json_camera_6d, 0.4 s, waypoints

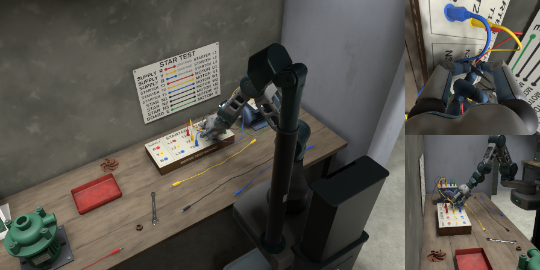R 36 -34 1748, -27 14 95, 12 -98 17, 0, tips 0 -18 158, 23 0 160, 0 -24 98, -1 0 149. Base. Camera 2006, -7 -74 -67
{"arm": {"position": [0.036, -0.034, 1.748], "rotation": [-0.955, -0.165, -0.248, 0.123, -0.977, 0.175], "gripper": 0.000, "thumb": [0.000, -0.018, 0.158], "index": [0.023, 0.000, 0.160], "middle": [0.000, -0.024, 0.098], "ring": [-0.001, 0.000, 0.149]}, "base": [0.000, 0.000, 0.000]}

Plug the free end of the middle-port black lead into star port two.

{"arm": {"position": [0.036, -0.032, 1.752], "rotation": [-0.956, -0.163, -0.242, 0.121, -0.976, 0.180], "gripper": 0.000, "thumb": [0.000, -0.018, 0.158], "index": [0.005, 0.000, 0.153], "middle": [0.000, -0.024, 0.098], "ring": [0.009, 0.000, 0.142]}, "base": [0.000, 0.000, 0.001]}
